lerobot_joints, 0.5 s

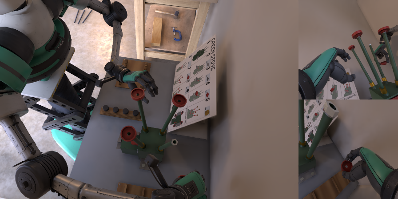R joints 58 44 -24 65 73 -79 -30, 617 -359 238, -5 9 -99, 85 53 0, 36, tips 15 21 124, 25 71 125, 6 72 125, -11 42 56, -22 42 51. L joints 47 33 -84 116 -70 -55 120, 463 -89 271, 76 -58 -30, -38 -1 -93, 54, tips 15 -12 124, 24 -81 125, 6 -81 125, -10 -40 66, -21 -39 60. Torso joints 259. Base. Camera 511 -445 883, -7 49 -87, 99 17 2
{"right_j1.pos": 58.4, "right_j2.pos": 43.9, "right_j3.pos": -24.0, "right_j4.pos": 65.5, "right_j5.pos": 72.6, "right_j6.pos": -79.4, "right_j7.pos": -29.9, "right_grip.pos": 37, "right_thumb_x.pos": 14.7, "right_thumb_y.pos": 20.6, "right_thumb_z.pos": 124.4, "right_index_x.pos": 24.5, "right_index_y.pos": 70.8, "right_index_z.pos": 125.0, "right_middle_x.pos": 6.4, "right_middle_y.pos": 72.0, "right_middle_z.pos": 125.4, "right_ring_x.pos": -10.5, "right_ring_y.pos": 42.3, "right_ring_z.pos": 56.1, "right_little_x.pos": -21.9, "right_little_y.pos": 41.9, "right_little_z.pos": 50.5, "left_j1.pos": 46.6, "left_j2.pos": 33.0, "left_j3.pos": -83.6, "left_j4.pos": 115.6, "left_j5.pos": -70.3, "left_j6.pos": -55.1, "left_j7.pos": 119.7, "left_grip.pos": 56, "left_thumb_x.pos": 15.0, "left_thumb_y.pos": -12.3, "left_thumb_z.pos": 124.3, "left_index_x.pos": 24.1, "left_index_y.pos": -80.8, "left_index_z.pos": 125.2, "left_middle_x.pos": 5.9, "left_middle_y.pos": -81.2, "left_middle_z.pos": 125.2, "left_ring_x.pos": -10.2, "left_ring_y.pos": -40.5, "left_ring_z.pos": 66.0, "left_little_x.pos": -21.3, "left_little_y.pos": -38.7, "left_little_z.pos": 59.6, "t1.pos": 259.1, "forward.pos": 0.0, "left.pos": 0.0, "turn_left.pos": 0.0}

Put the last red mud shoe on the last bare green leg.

{"right_j1.pos": 57.9, "right_j2.pos": 40.6, "right_j3.pos": -23.4, "right_j4.pos": 60.5, "right_j5.pos": 69.3, "right_j6.pos": -79.3, "right_j7.pos": -31.9, "right_grip.pos": 22, "right_thumb_x.pos": 17.0, "right_thumb_y.pos": 43.4, "right_thumb_z.pos": 118.4, "right_index_x.pos": 22.9, "right_index_y.pos": 59.4, "right_index_z.pos": 122.3, "right_middle_x.pos": 6.0, "right_middle_y.pos": 59.1, "right_middle_z.pos": 121.4, "right_ring_x.pos": -10.3, "right_ring_y.pos": 42.1, "right_ring_z.pos": 56.3, "right_little_x.pos": -21.5, "right_little_y.pos": 41.9, "right_little_z.pos": 50.4, "left_j1.pos": 43.0, "left_j2.pos": 30.4, "left_j3.pos": -87.2, "left_j4.pos": 105.1, "left_j5.pos": -78.3, "left_j6.pos": -56.2, "left_j7.pos": 130.1, "left_grip.pos": 56, "left_thumb_x.pos": 15.2, "left_thumb_y.pos": -11.7, "left_thumb_z.pos": 124.2, "left_index_x.pos": 24.1, "left_index_y.pos": -80.9, "left_index_z.pos": 125.3, "left_middle_x.pos": 5.9, "left_middle_y.pos": -81.2, "left_middle_z.pos": 125.1, "left_ring_x.pos": -10.2, "left_ring_y.pos": -40.6, "left_ring_z.pos": 65.4, "left_little_x.pos": -20.9, "left_little_y.pos": -38.7, "left_little_z.pos": 59.8, "t1.pos": 311.0, "forward.pos": 0.0, "left.pos": 0.2, "turn_left.pos": 0.0}
